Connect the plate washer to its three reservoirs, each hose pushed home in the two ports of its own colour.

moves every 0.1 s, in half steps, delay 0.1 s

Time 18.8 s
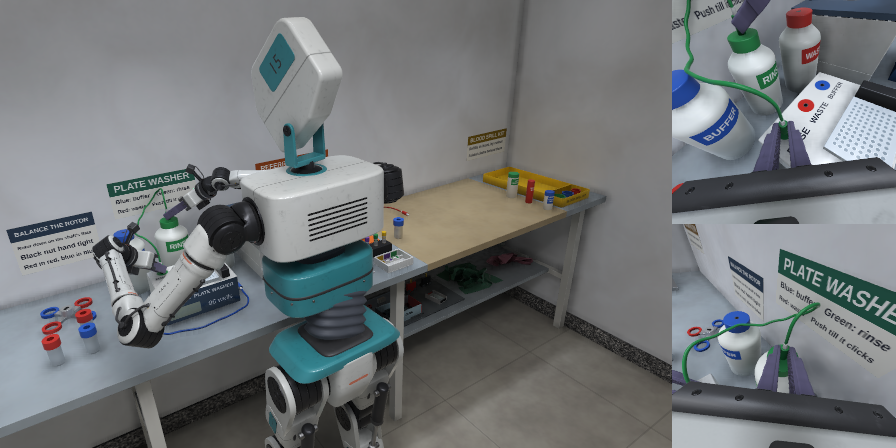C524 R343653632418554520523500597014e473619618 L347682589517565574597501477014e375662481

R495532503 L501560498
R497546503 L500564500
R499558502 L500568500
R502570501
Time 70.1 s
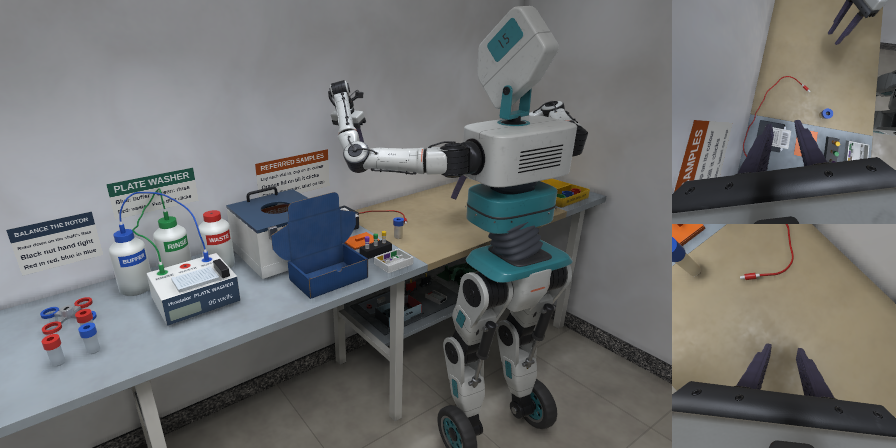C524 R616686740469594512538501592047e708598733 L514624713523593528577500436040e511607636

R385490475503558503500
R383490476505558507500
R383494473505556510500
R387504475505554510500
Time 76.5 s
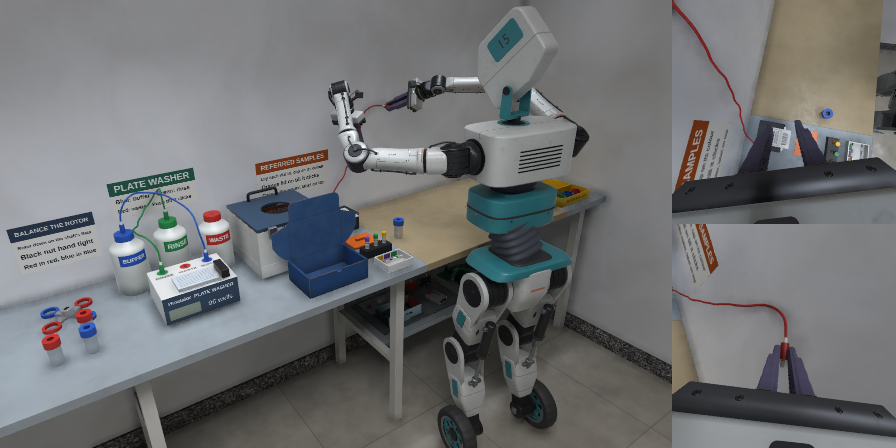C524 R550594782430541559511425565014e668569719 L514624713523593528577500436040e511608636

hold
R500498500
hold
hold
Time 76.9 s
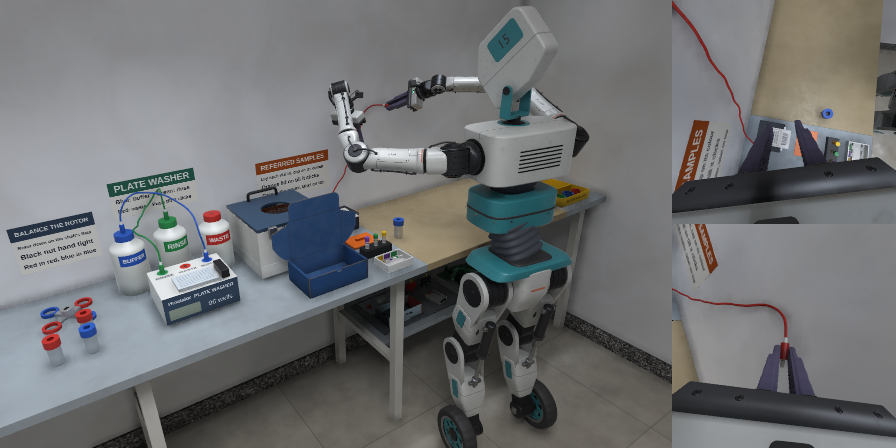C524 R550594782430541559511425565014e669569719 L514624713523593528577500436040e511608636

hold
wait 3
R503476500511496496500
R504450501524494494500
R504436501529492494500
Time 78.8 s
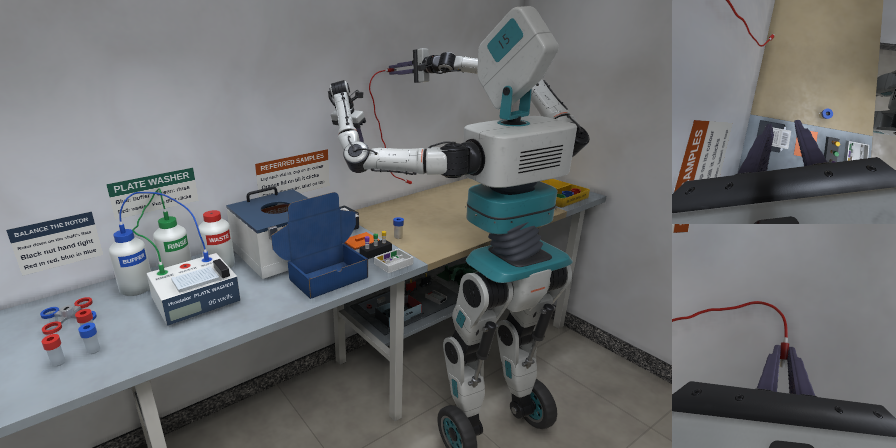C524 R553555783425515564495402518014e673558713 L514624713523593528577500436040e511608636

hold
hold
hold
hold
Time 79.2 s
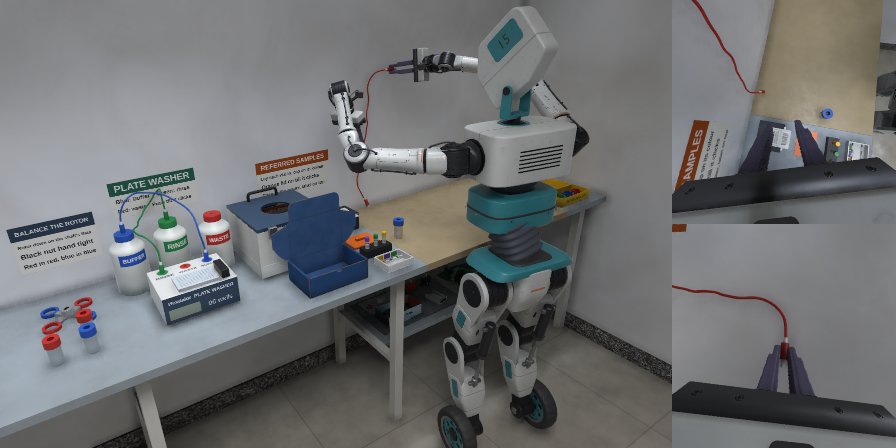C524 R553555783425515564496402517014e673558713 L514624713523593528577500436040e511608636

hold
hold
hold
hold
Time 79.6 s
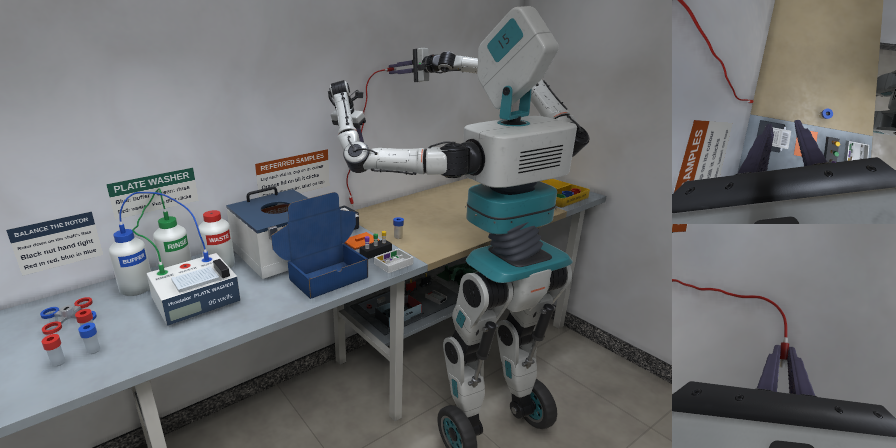C524 R553555783425515564495402517014e673558713 L514624713523593528577500436040e511608636

hold
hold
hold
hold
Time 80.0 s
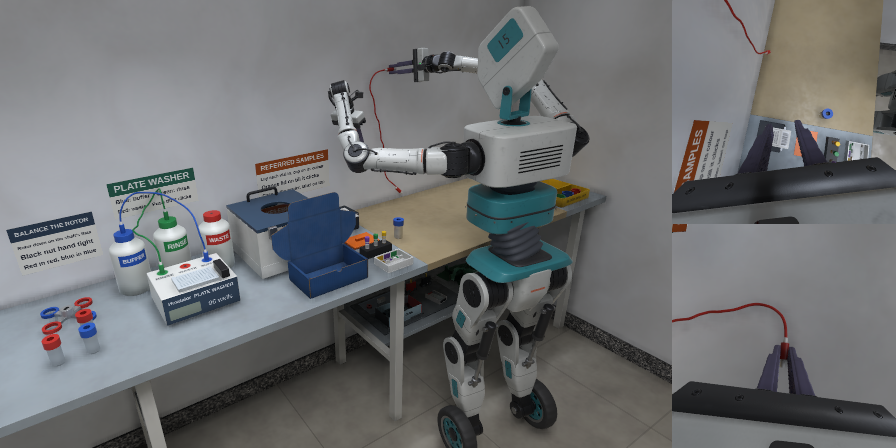C524 R553555783425515564495402517014e673558713 L514624713523593528577500436040e511608636

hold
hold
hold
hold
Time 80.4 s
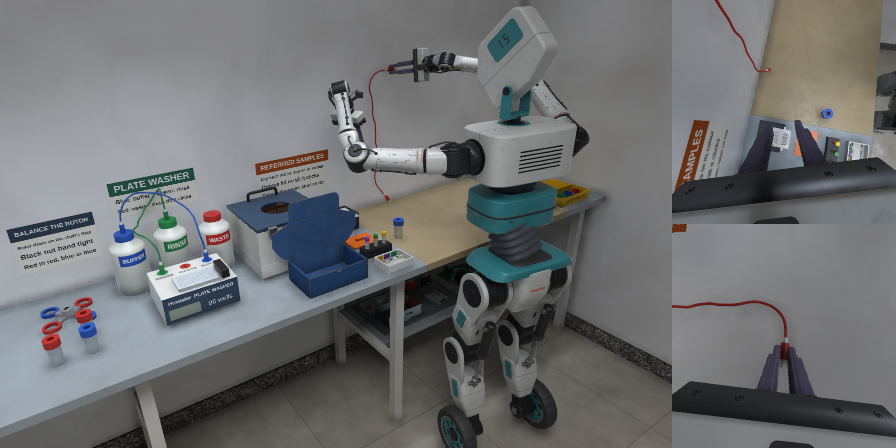C524 R553555783425515564495402517014e673558713 L514624713523593528577500436040e511608636

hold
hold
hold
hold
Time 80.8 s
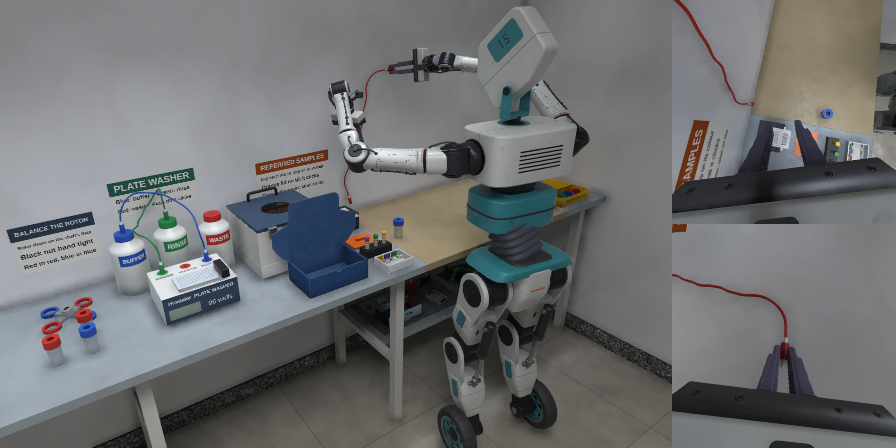C524 R553555783425515564495402517014e673558713 L514624713523593528577500436040e511608636

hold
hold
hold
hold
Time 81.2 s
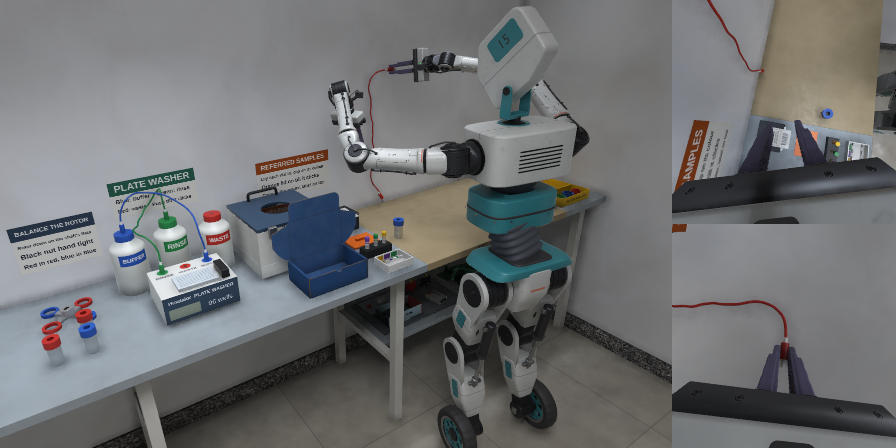C524 R553555783425515564495402517014e673558713 L514624713523593528577500436040e511608636

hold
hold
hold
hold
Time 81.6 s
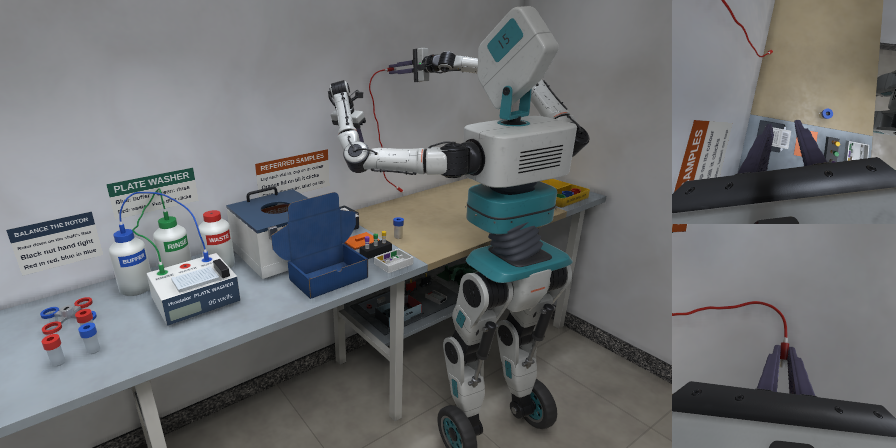C524 R553555783425515564495402517014e673558713 L514624713523593528577500436040e511608636

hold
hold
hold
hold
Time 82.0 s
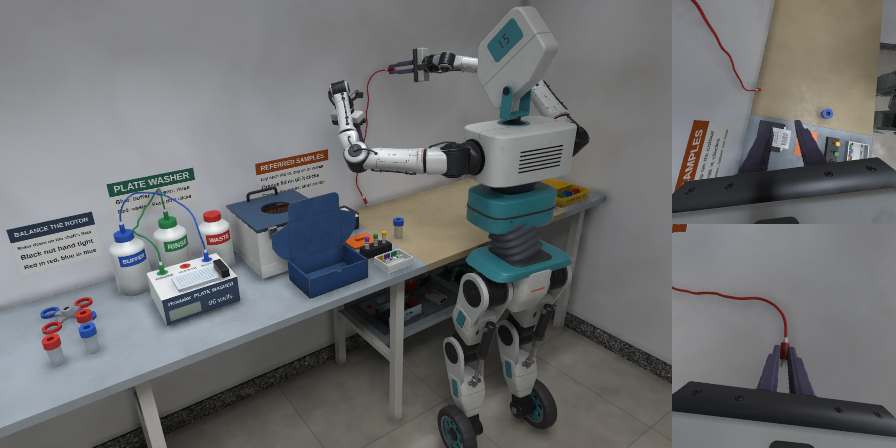C524 R553555783425515564495402517014e673558713 L514624713523593528577500436040e511608636

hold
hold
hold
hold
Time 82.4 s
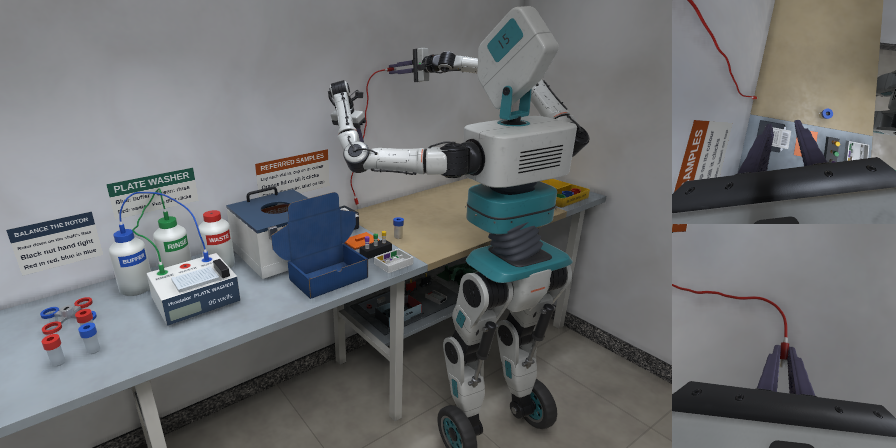C524 R553555783425515564495402517014e673558713 L514624713523593528577500436040e511608636

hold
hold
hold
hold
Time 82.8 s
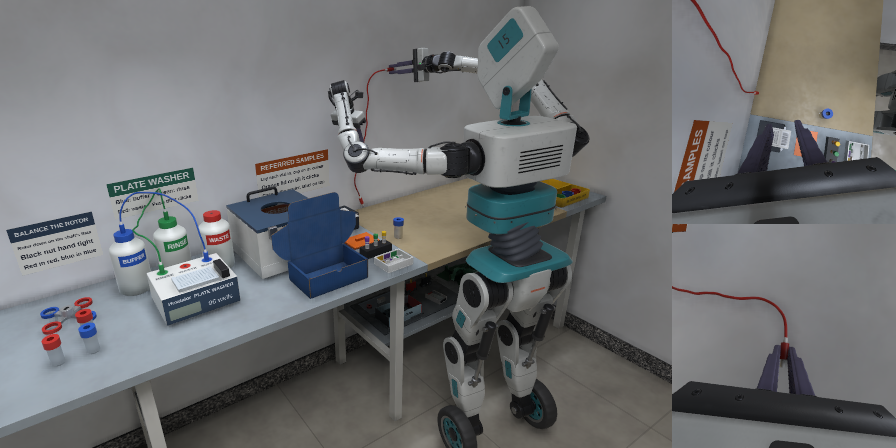C524 R553555783425515564495402517014e673558713 L514624713523593528577500436040e511608636

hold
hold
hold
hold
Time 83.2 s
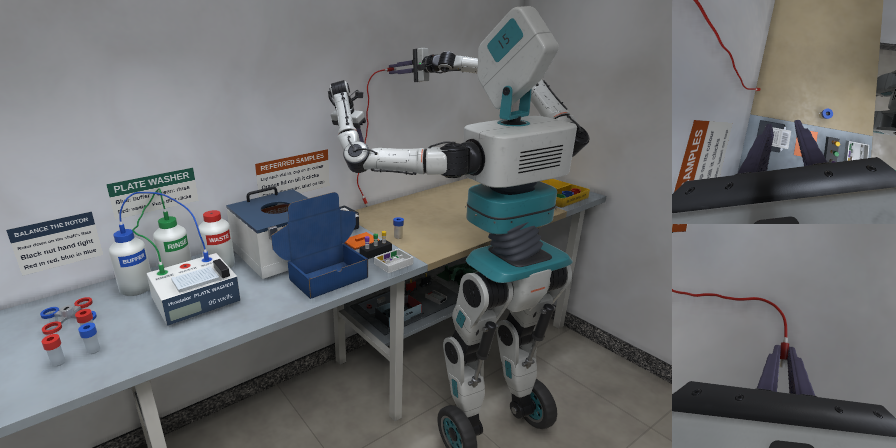C524 R553555783425515564495402517014e673558713 L514624713523593528577500436040e511608636

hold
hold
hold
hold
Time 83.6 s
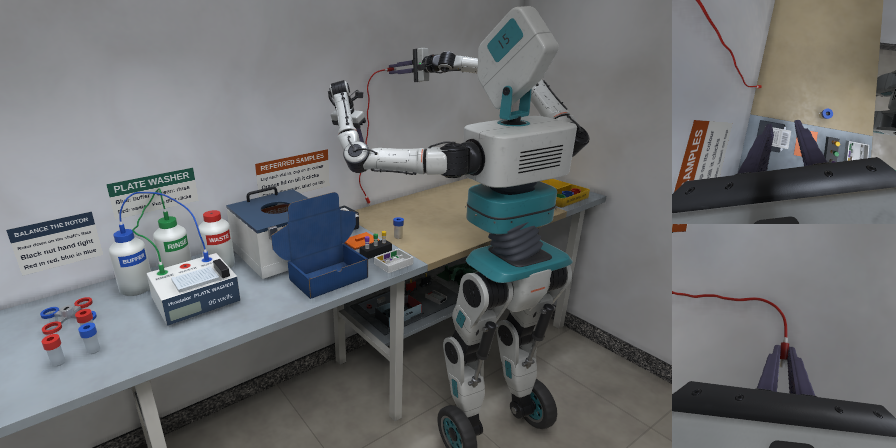C524 R553555783425515564495402517014e673558713 L514624713523593528577500436040e511608636

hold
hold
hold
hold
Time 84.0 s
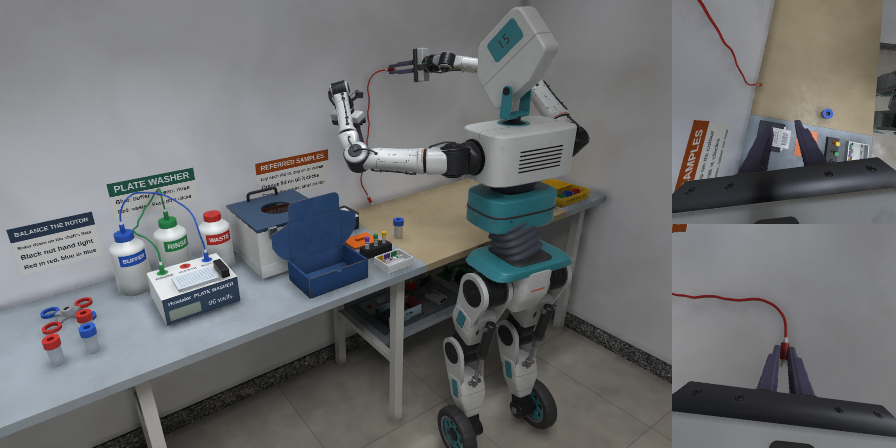C524 R553555783425515564495402517014e673558713 L514624713523593528577500436040e511608636

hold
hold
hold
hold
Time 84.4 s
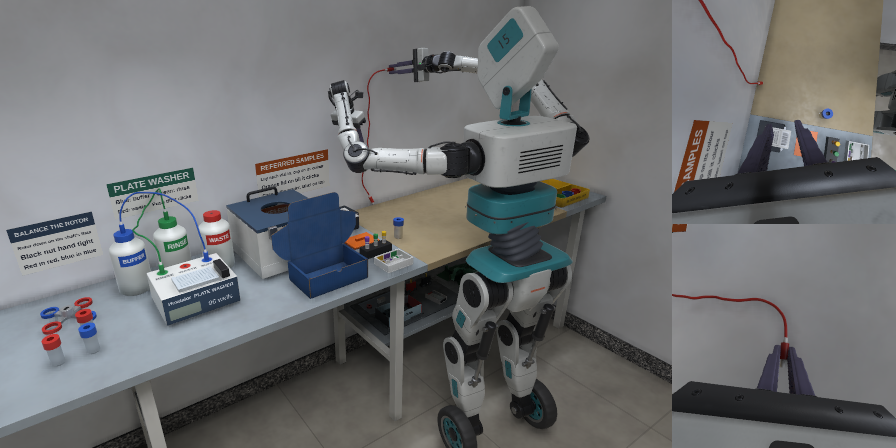C524 R553555783425515564495402517014e673558713 L514624713523593528577500436040e511608636

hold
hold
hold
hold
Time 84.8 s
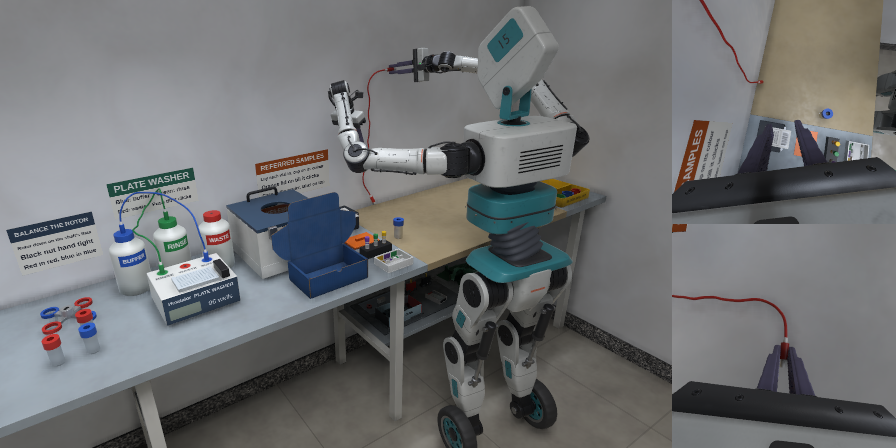C524 R553555783425515564495402517014e673558713 L514624713523593528577500436040e511608636

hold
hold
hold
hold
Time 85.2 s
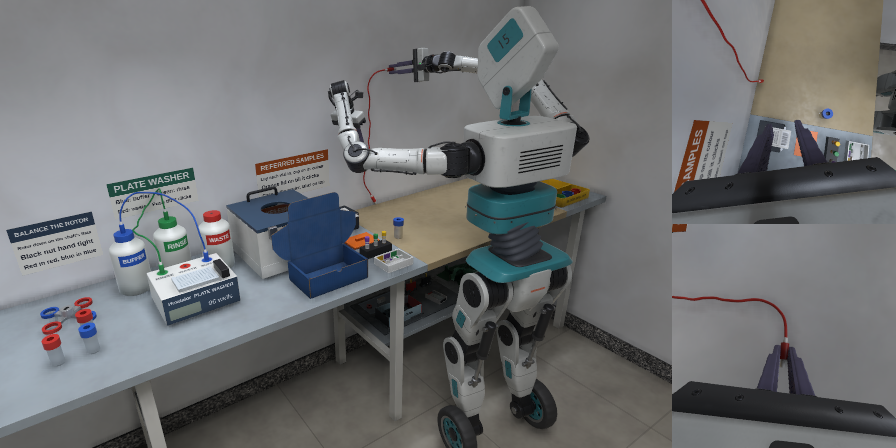C524 R553555783425515564495402517014e673558713 L514624713523593528577500436040e511608636

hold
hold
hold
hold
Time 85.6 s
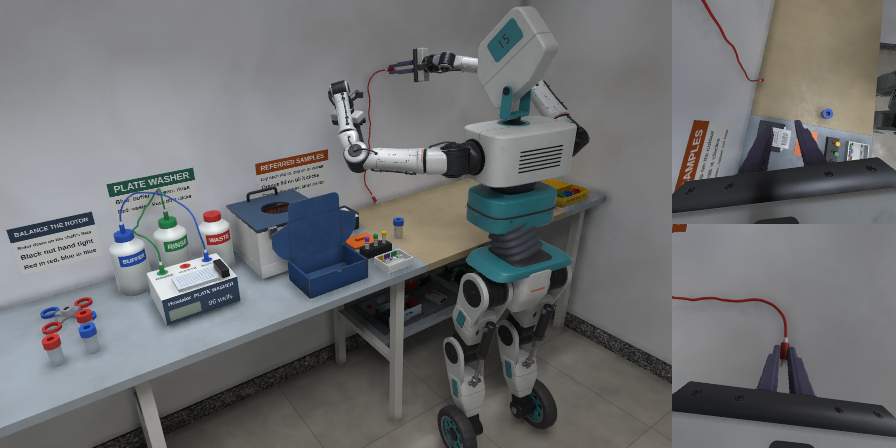C524 R553555783425515564495402517014e673558713 L514624713523593528577500436040e511608636

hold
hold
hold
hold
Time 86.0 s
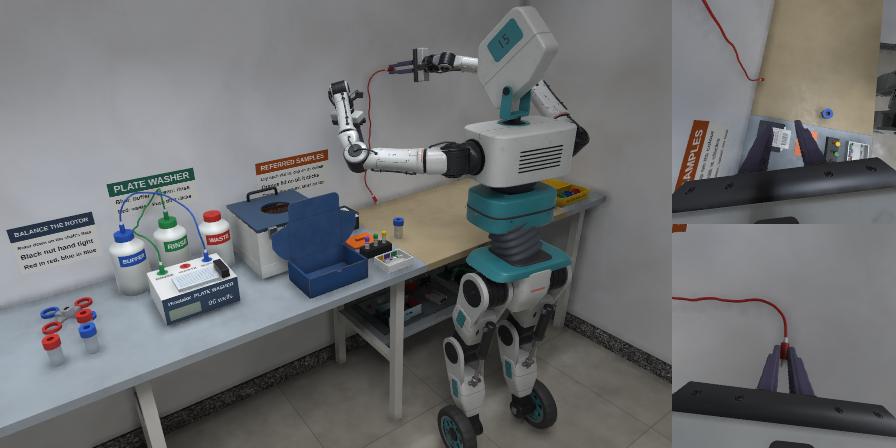C524 R553555783425515564495402517014e673558713 L514624713523593528577500436040e511608636

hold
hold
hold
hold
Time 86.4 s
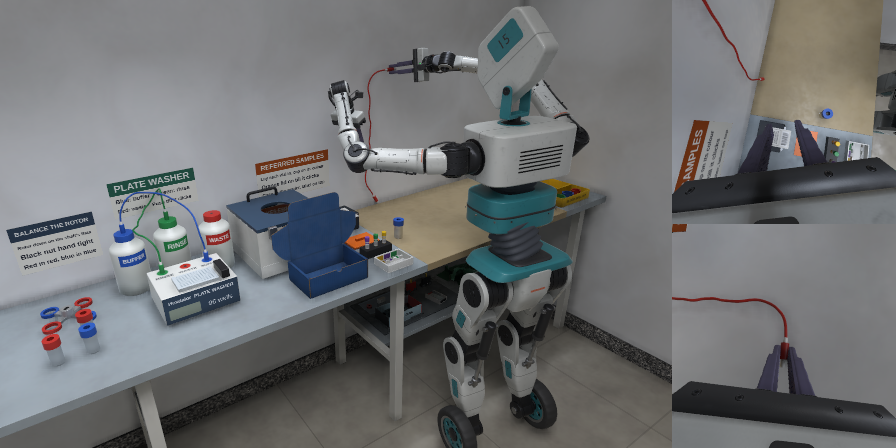C524 R553555783425515564495402517014e673558713 L514624713523593528577500436040e511608636

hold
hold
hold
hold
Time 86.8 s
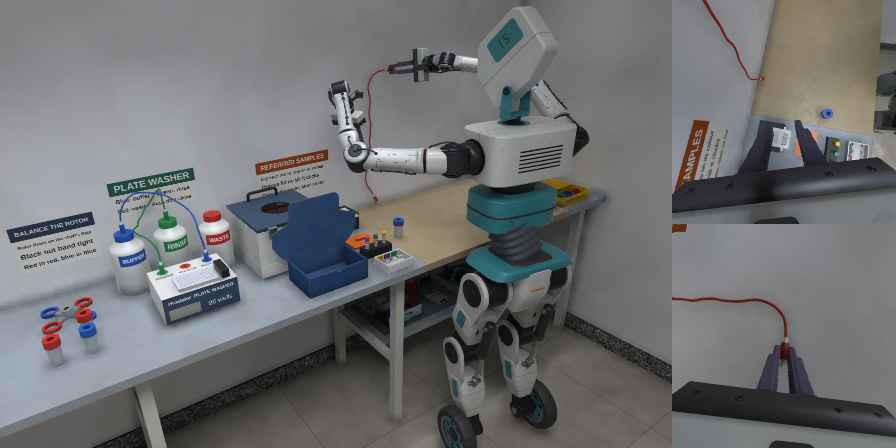C524 R553555783425515564495402517014e673558713 L514624713523593528577500436040e511608636

R509504468498498496500
R519510432494496492500
R528514408489494491500
R532522398488492490500e555460479
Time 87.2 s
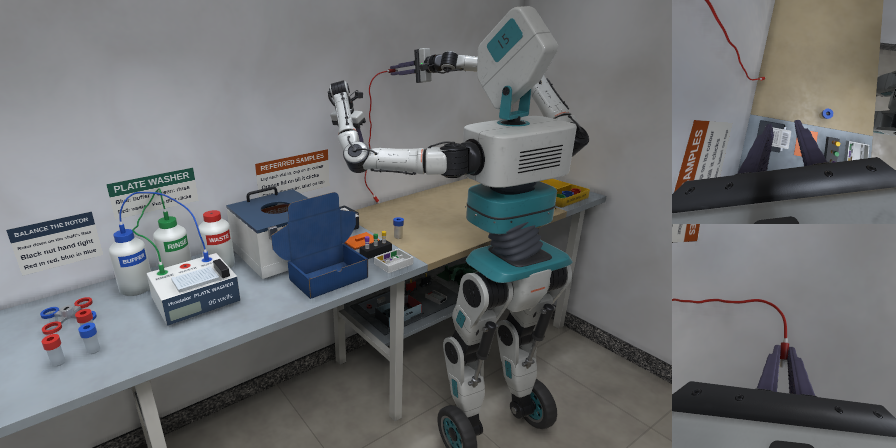C524 R555556776424518563492402519014e677555712 L514624713523593528577500436040e511608636

R536526399489494488500
R542526399488494487500
R546528400485492487500
R552530402485492487500
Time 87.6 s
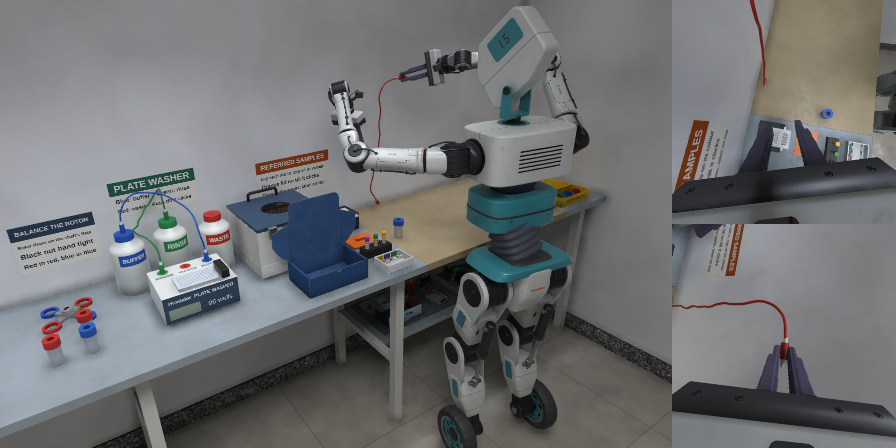C524 R563561753423529557484405526014e689547707 L514624713523593528577500436040e511608636

R558534408486492485500e558486481
R563536412486492485500e560490483
R569536417486490485500e562498490
R574540423485490484500e565506495
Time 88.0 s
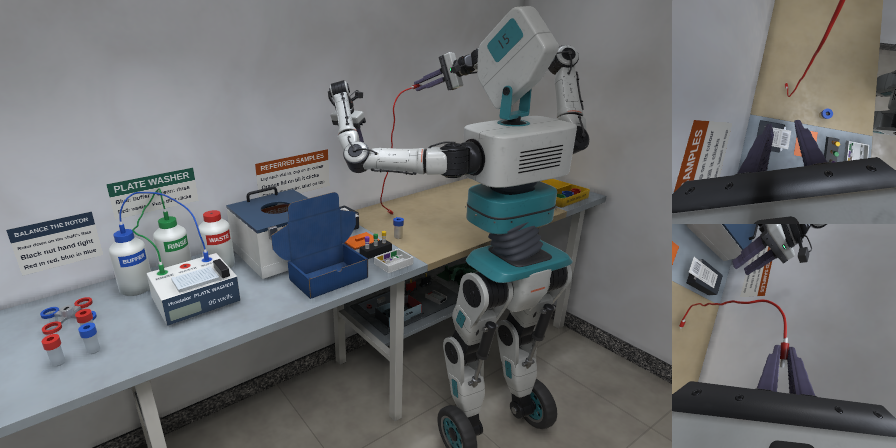C524 R575568733424542549473410534014e702544703 L514624713523593528577500436040e511608636

R580546431482490484500e565514501
R586548440482490482500
R590550448482490482500
R593552456482490482500
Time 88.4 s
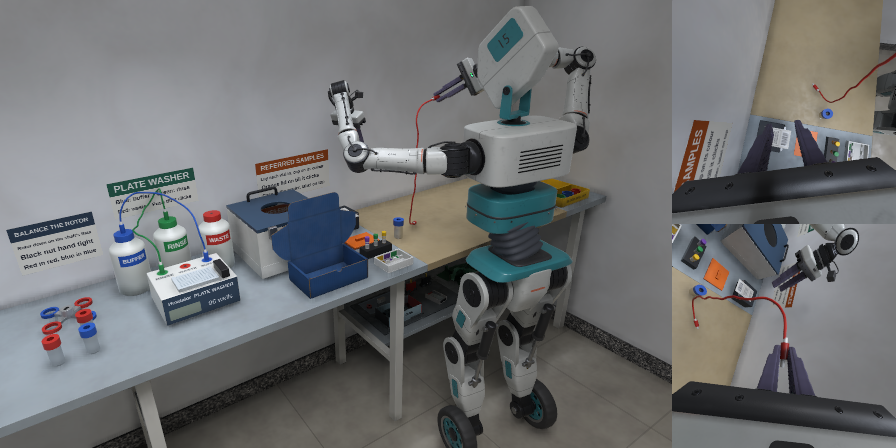C524 R593577717426555538460418542014e717547703 L514624713523593528577500436040e511607636

R595554463480488480500
R597556470480488480500
R597558476480490480500e568554503
R598560481480490480500e567558499
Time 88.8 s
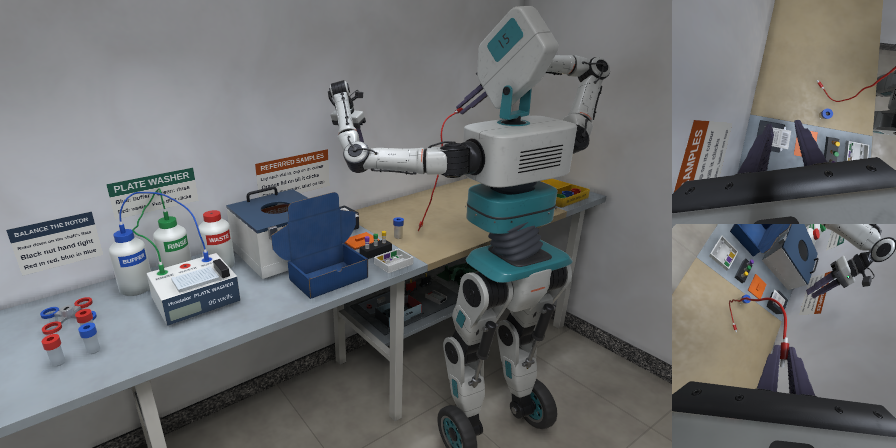C524 R614589709432569524447430548014e733557705 L514624713523593528577500436040e511608636

R597564488480488480500e561564500
R596566495480488480500e557568499
R594570501480488480500e549566495
R590572506480488480500
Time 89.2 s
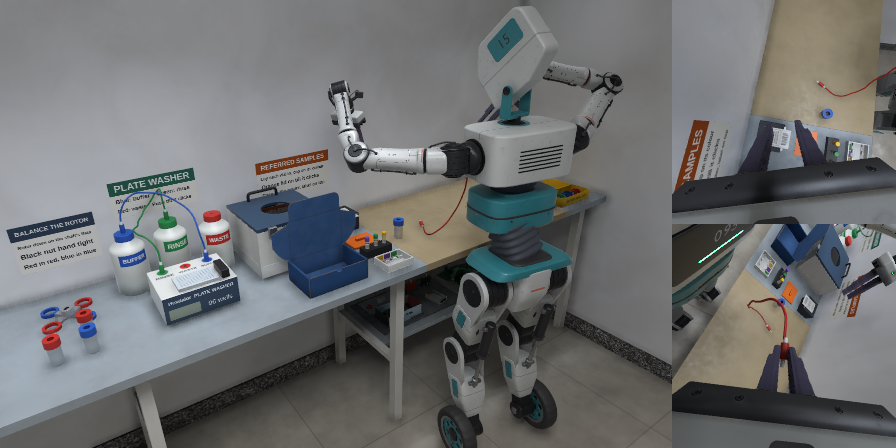C524 R636603706441580509434446552014e747571705 L514624713523593528577500436040e511608636

R587574512480490480500
R585576518483490480500
R580576524483490480500
R576576528484490481500
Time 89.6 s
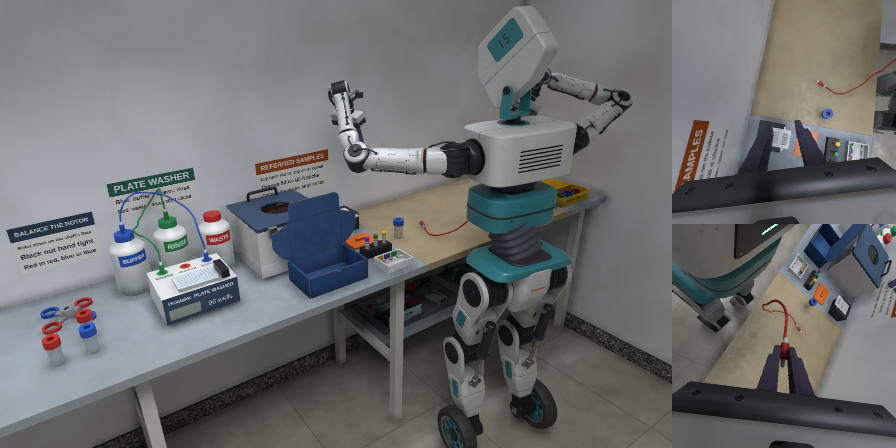C524 R655619709452588492423463553014e757586702 L514624713523593528577500436040e511608636

R570580531484490481500
R565584535485490484500
R557588538486492485500
R548590539489492485500e496510507
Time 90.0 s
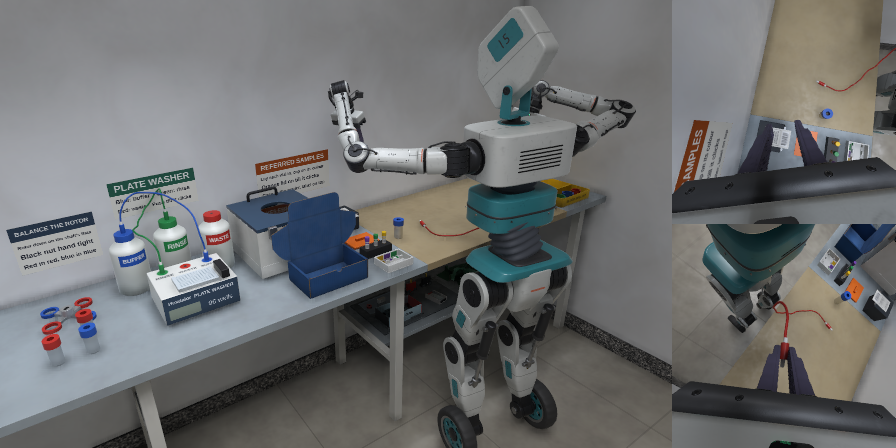C524 R671637715465591477415480550014e760595700 L514624713523593528577500436040e511608636

R537594540490494487500e488502516
R523596544492494488500e478500529
R509596545493496489500e470500538
R498596546495498493500e462502544
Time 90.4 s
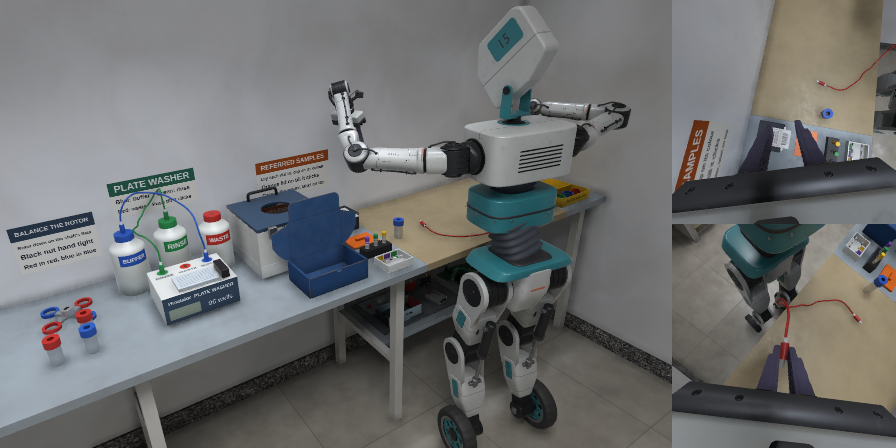C524 R679658724475591467412493546014e758597704 L514624713523593528577500436040e511608636

R488598545498498496500
R485598542500498497500
R483600538500500497500
R484602534
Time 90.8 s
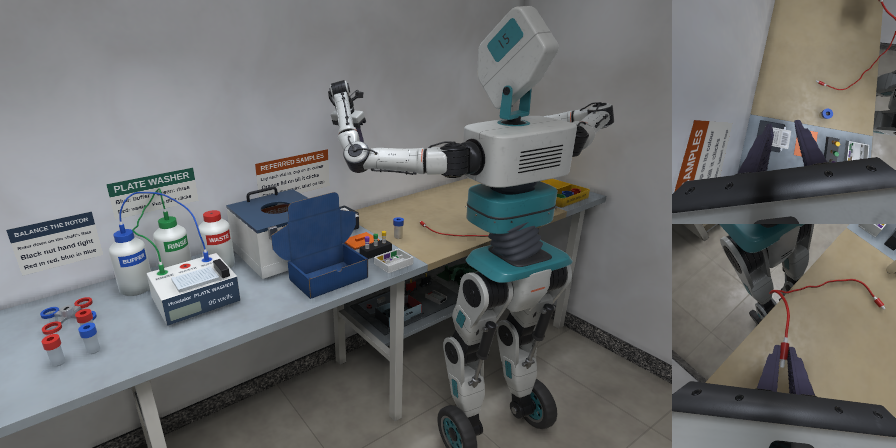C524 R678679734480591462410499544014e748599715 L514624713523593528577500436040e511608636

R488602526501500498500e453528536
R490596521e458530530
R492572512e470526519
R498546506
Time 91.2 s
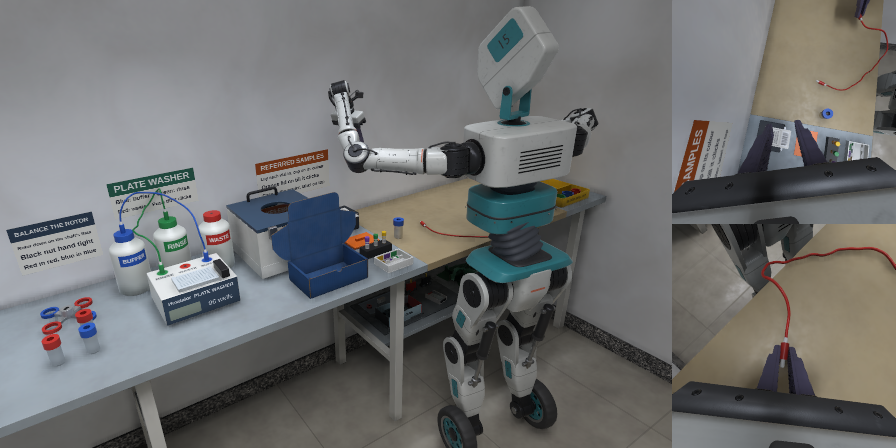C524 R675702740482590461410501544014e738605723 L514624713523593528577500436040e511608636

R499522502
R500508500
R500504500
hold
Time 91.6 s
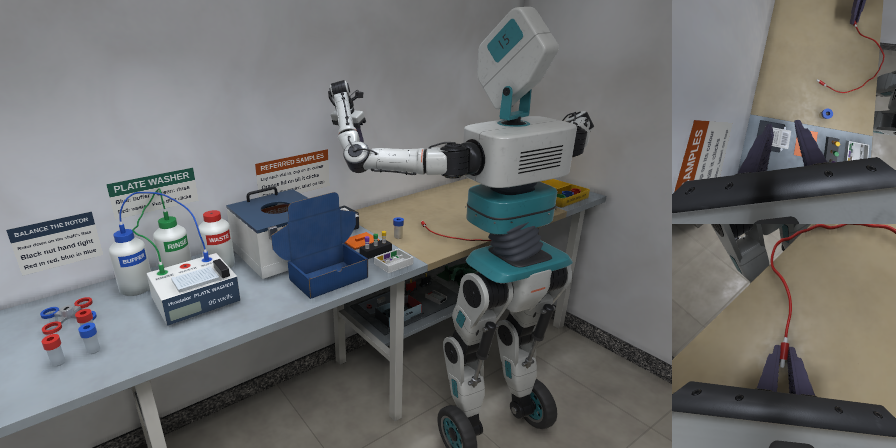C524 R675709740482591462410500544014e736608724 L514624713523593528577500436040e511608636

hold
R500500500500500500510 L530502502503512505500e496496489
R500500500500500500506 L560504504511526512500e491492474
L567510505516540519500e490494468
